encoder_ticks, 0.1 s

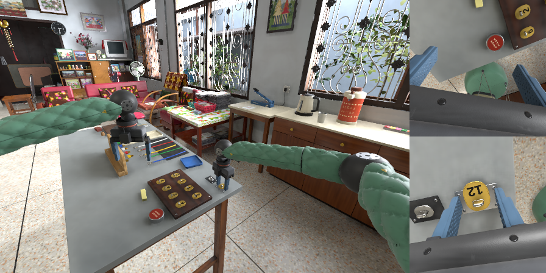R joints 85 25 -98 76 -92 79 -77, 920 -80 16, 0 0 -100, -78 -62 0, 48. L joints 95 53 -84 105 -85 98 -127, 764 282 268, 0 0 -100, 0 -100 0, 110. Torso joints 583. Camera 158 3 617, 92 1 -40, 1 -100 0
3020,2335,933,2913,999,2948,1172,48,3127,2649,1091,3246,1081,3168,602,110,583

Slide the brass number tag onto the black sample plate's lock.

3020,2335,933,2912,1000,2949,1172,30,3127,2649,1091,3246,1081,3168,603,110,583
